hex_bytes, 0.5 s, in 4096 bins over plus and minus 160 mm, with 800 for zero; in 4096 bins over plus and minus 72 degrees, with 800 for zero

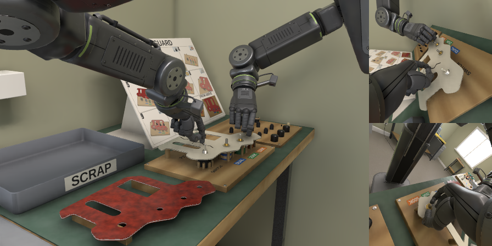R 156 243 773, -1 100 -7, -14 -7 -99, 8, tips 15 25 90, 15 54 91, 5 36 62, -8 33 55, -18 33 50. L 4 238 674, -8 99 11, -52 5 -85, 0, tips 27 -66 80, 25 -93 102, 5 -33 54, -8 -32 50, -19 -32 46. Base. Camera 273, 0 26 96, 100 -1 0

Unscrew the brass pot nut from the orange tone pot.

8097DB8068017B2C55EBB7FC8127FE8017DB7F88008008008008008008008008008047FC7FD800800800FEE800800800800800800800800800800800800800800800800800800
